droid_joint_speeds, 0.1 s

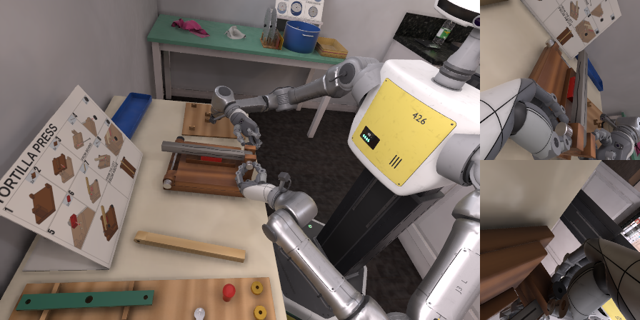R joints 4 48 -7 95 -57 100 -22, 416 -252 104, 25 97 0, -87 23 -44, 25, tips 15 29 134, 26 70 136, 6 72 135, -11 44 71. L joints 38 33 -55 109 -121 30 -77, 449 -146 106, -30 -95 -8, -84 22 50, 16, tips 16 -35 134, 26 -67 134, 7 -67 135, -12 -47 60. Torso joints 685. Base. Camera 751 352 663, -34 -65 -68, -93 33 15

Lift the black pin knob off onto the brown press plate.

[-0.22, 0.10, 0.34, 0.49, -0.66, -0.33, -0.78, 0.78, 0.000, 0.000, 0.000, 0.000, 0.000, 0.000, 0.000, -0.027, 0.003, 0.000, 0.000, 0.000, 0.29, -0.06, 0.01, -0.16, 0.66, 0.75, 0.53, 0.98, -0.010, 0.050, 0.029, 0.006, -0.022, 0.018, 0.004, -0.020, 0.021, 0.000, 0.000, 0.000, -0.001, 0.000, 0.000, 0.00]
